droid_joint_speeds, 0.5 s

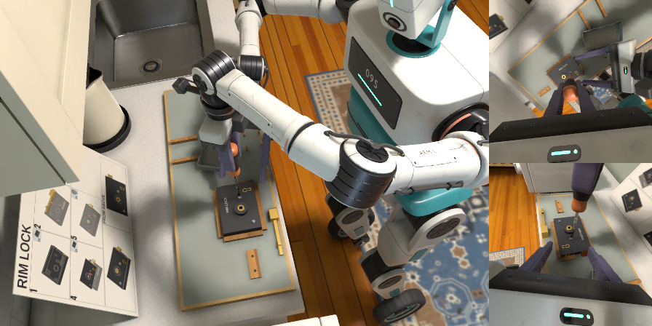R joints 65 53 -72 128 -115 53 15, 441 -46 982, 36 60 -71, 86 -52 0, 90. L joints 117 7 -98 74 -63 93 27, 466 -4 1119, 0 0 -100, -63 -78 0, 29. Torso joints 392. Base. Camera 565 574 1932, -12 -56 -82, -94 34 -9

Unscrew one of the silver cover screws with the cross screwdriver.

[0.00, 0.00, 0.00, 0.00, 0.00, 0.00, 0.00, 0.30, -0.14, 0.01, 0.22, 0.02, -0.20, 0.14, -1.93, 1.00, 0.000, 0.000, 0.000, 0.000]
